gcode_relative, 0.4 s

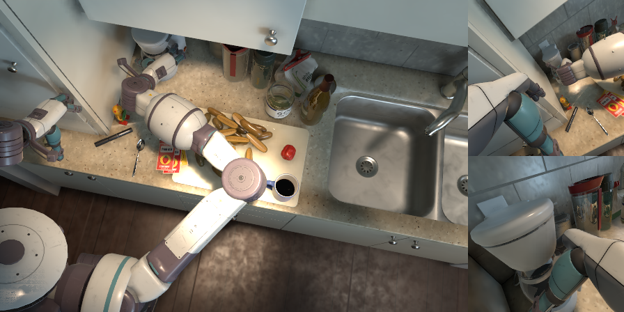R 908 -100 103, 64 41 -65, 54 -84 0, 119, tips 21 -14 152, 30 130 154, 6 130 155. L 508 17 331, 0 0 -100, -100 0 0, 119, tips 21 14 152, 30 -130 154, 6 -130 154. Camera 218 -489 1379, 28 4 -96, 19 -98 2

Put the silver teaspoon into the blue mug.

T1 G91 G1 X-3.0 Y-1.6 Z0.0 A0.0 B0.0 C0.0 S118.9
